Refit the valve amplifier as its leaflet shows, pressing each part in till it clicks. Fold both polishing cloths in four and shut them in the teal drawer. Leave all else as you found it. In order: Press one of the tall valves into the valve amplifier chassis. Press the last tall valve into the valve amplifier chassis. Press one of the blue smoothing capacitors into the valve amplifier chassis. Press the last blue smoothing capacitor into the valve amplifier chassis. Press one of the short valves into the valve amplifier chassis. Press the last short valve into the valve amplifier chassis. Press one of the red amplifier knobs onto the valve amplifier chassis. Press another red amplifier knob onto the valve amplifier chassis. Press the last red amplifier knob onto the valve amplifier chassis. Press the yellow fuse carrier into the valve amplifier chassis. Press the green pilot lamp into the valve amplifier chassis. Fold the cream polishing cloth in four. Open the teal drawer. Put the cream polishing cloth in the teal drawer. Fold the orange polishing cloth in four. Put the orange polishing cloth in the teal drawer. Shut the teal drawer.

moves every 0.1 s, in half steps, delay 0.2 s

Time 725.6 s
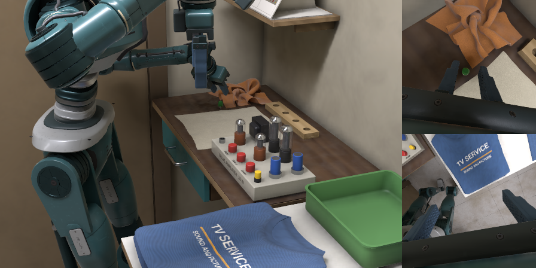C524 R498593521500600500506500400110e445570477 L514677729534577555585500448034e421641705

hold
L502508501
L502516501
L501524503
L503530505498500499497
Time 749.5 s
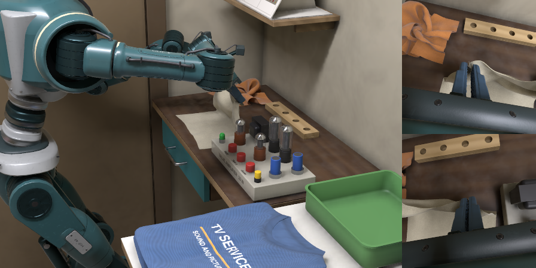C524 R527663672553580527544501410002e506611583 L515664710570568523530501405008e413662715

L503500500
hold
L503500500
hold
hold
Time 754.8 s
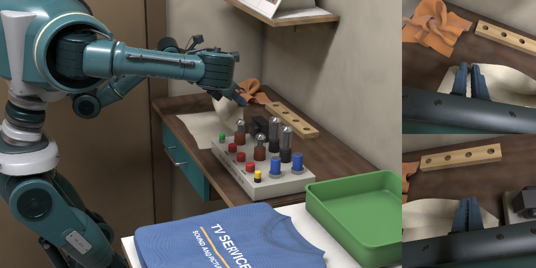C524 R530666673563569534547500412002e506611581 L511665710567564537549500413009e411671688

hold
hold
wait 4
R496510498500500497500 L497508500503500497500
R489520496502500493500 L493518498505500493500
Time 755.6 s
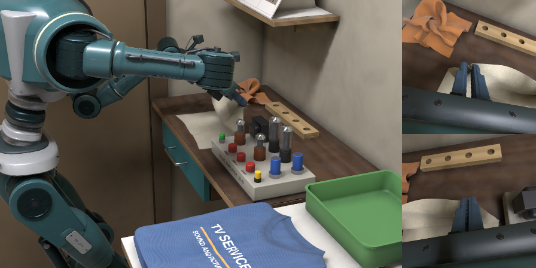C524 R530666673564569534547500412002e506611581 L511665710567564537549500413009e411671688

R479530494505500490500 L486528496507498486500
R475534492507500489500 L479534494509498482500
R470534489507500489500 L474536491510498484500
R463532490505500490500e496514511 L468536490508498485500
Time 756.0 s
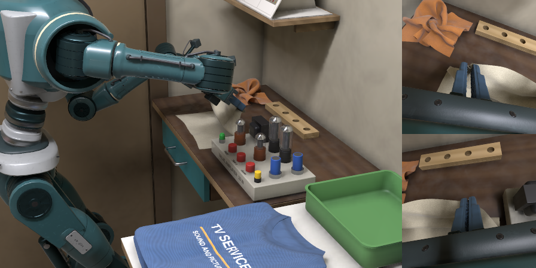C524 R528669672566566535547500412002e506614581 L509668710570559540549500413009e405673688

R458532491504502492500e504470536 L464534488508498485500
R460530489504502492500e506430566 L460534489507498486500
R461528488504502492500e499424579 L458534488508500488500e431508495
R464526486504502492500e490440581 L458532488508500488500e434504506
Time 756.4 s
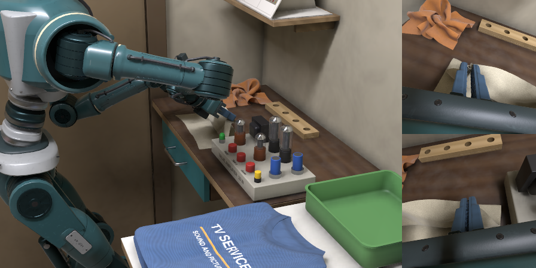C524 R520677670571560537546500411002e506615584 L503676708576548544551500414009e391677685

R468522487503502495500e486462567 L465526490505498491500e449502504
R477516491503502497500e486482548 L475520492502498493500
R488508495e492490525 L489510496502500496500
R496502498500500500500
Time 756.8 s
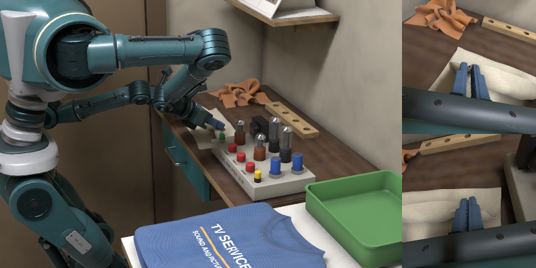C524 R514682668575554538546500411002e504603600 L495682706579540547551501414009e378678685

R500500500
L500500500
hold
hold
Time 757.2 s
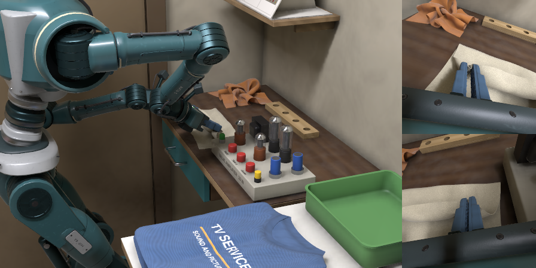C524 R511683667576553538545500411002e503602603 L493684705580537548551500414009e376678684

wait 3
R495500497 L494500500502500499500
R486500493 L487500498502500496500e485500510
R477498488 L479498497503500495500e475500511
R471498488 L475498495505500493500
R474498488 L478498495505500493500
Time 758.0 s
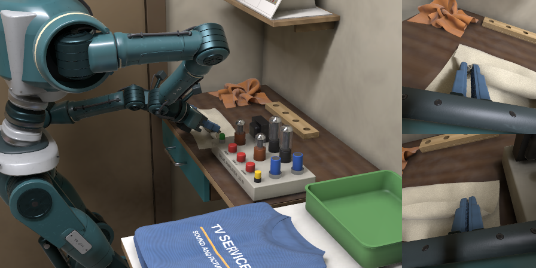C524 R510683666576553538545500411002e503602603 L491683705580536548551500414009e374678685

R479498491 L485498497503500495500
L492498499
hold
hold
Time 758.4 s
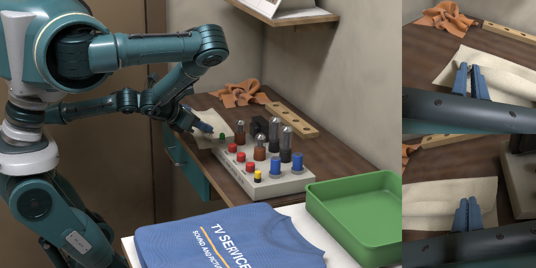C524 R505682664575553538545500411002e503603604 L487683704582531549551500414009e369678685

hold
R512488505 L510490502498500501500
R527472511498500501500 L521476506
R548456517498500504500 L535460510498500504500
R561450522497500505500 L543452514497500505500
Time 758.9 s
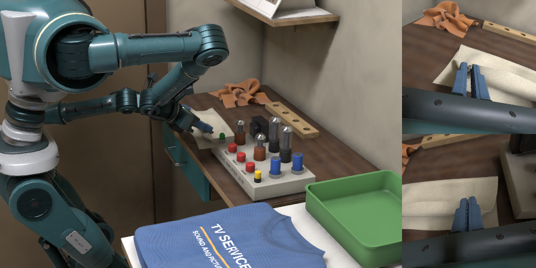C524 R505682664575553538545500411002e503602604 L487683704582531549551500414009e369678685

R572452526497500505500 L553450516497500505500
R573460525497500505500e499454483 L553458516497500505500
R562468521498500504500 L547468513498500504500
R544480515500500503500 L535480510498500504500
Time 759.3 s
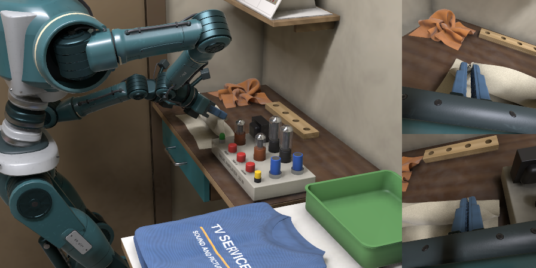C524 R515673668574556537545500411002e504592599 L495674707581534548551500414009e381678687

R517502504 L511500504500500500500
R492524496502500496500 L493520498502500496500
R466540487 L472540492503500495500e456506498
R449546483503498495500 L461546488503500495500
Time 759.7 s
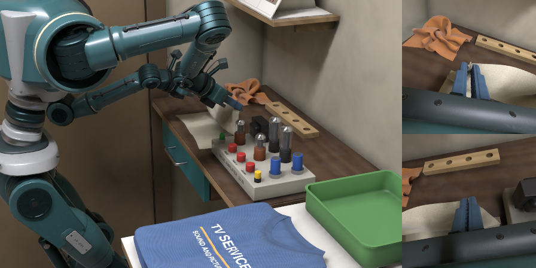C524 R527668671573558536545500411002e504587597 L503669709580537547551500414009e390677689

R441546479503500495500 L453544485503500495500
R439542478503500495500 L450542484502500496500
R449532480 L458534488502500496500
R462524485500500497500 L469524492
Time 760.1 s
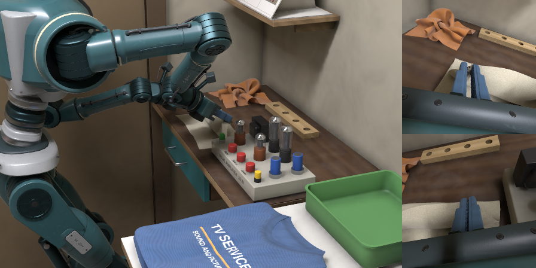C524 R518677668575555538545500411002e504596600 L496678707581533548551500414009e379678687

R481512493 L483512496
R493506498
hold
hold
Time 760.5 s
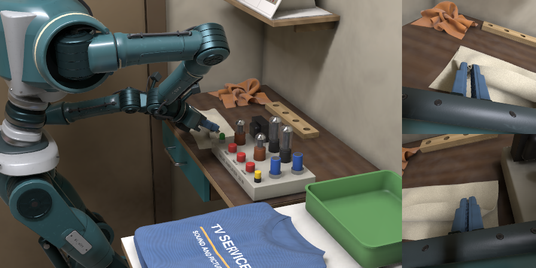C524 R509682665576553538545500411002e504602603 L489683705582531549551500414009e370678684

R503500495500500500516e500490503 L498500507500500500510
R507498489500500500526e498482504 L493500511500500500521
R505494488 L492496512
R502488490 L492488509
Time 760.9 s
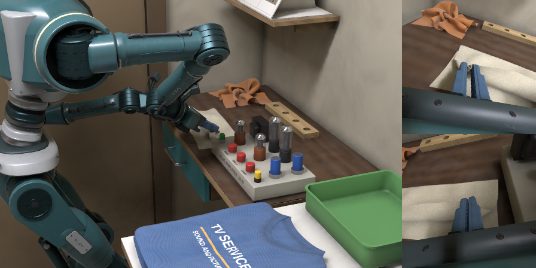C524 R510683665576553538545500411006e503601603 L489683705582531549551500414013e370678685

R498478491 L492476506
R492466494 L491466502
R490466495 L494468500
R492474496 L496474498
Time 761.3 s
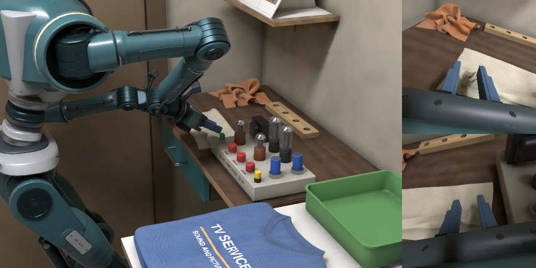C524 R510680663576553538545500411028e504598602 L487680707582531549551500414030e369677687

R497486500 L499486498
hold
R500500500
hold
